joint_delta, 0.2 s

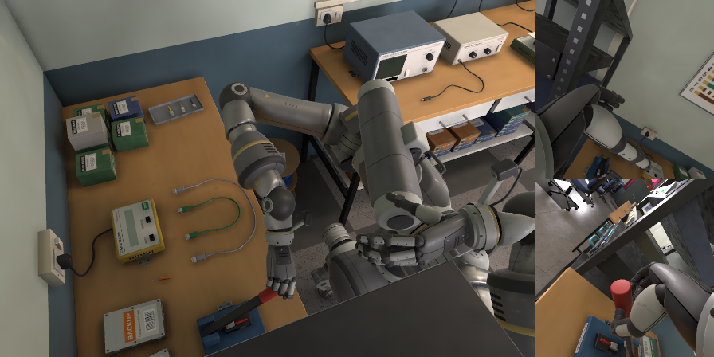R joints 137 33 -100 129 66 -37 28, 539 82 169, 22 18 -96, 13 97 21, 17, tips 14 19 91, 14 60 91, 6 37 64, -8 34 56, -18 33 50. L joints 148 63 -29 137 92 -98 135, 437 167 546, 54 -79 -30, -83 -55 -7, 81, tips 13 10 103, 18 -89 104, 3 -89 105, -11 -90 102, -24 -88 86. Torso joints 127. Camera 690 371 1004, -22 -57 -79, -93 36 1

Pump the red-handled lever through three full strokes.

R552487515395742495345499t499501500m500500499r500500500l500500501 L498501499500499501499500
